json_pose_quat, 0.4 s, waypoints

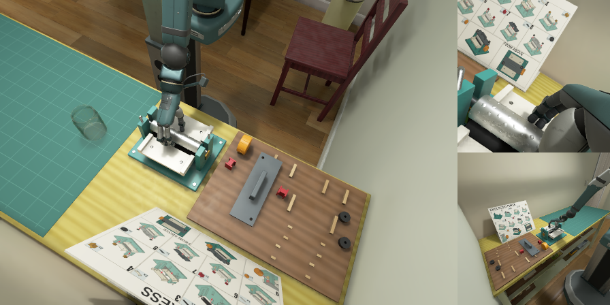R 238 -488 91, 25 -10 -96, 1 -99 10, 47, tips 15 16 124, 21 78 126, 4 78 125. Base. Camera 519 -802 790, -14 44 -89, 88 47 9
{"arm": {"position": [0.238, -0.488, 0.091], "rotation": [0.050, 0.991, 0.011, 0.127], "gripper": 0.047, "thumb": [0.015, 0.016, 0.124], "index": [0.021, 0.078, 0.126], "middle": [0.004, 0.078, 0.125]}, "base": [0.000, 0.000, 0.000]}

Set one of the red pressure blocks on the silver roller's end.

{"arm": {"position": [0.230, -0.482, 0.151], "rotation": [0.052, 0.990, 0.011, 0.131], "index": [0.021, 0.077, 0.126]}}
